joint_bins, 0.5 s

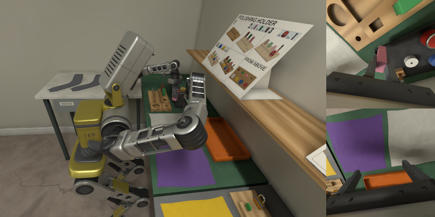R joints 125 28 -96 96 -58 97 -111, 394 -86 185, 0 0 -100, 0 100 0, 110. L joints 92 65 -71 95 96 -101 -19, 457 331 101, 11 -14 -98, 78 62 0, 22. Torso joints 239. Base. Camera 95 -673 661, 22 80 -55, 97 -22 8

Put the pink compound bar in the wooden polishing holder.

128 128 128 128 128 128 128 255 126 144 138 135 143 113 51 31 128 128 128 128
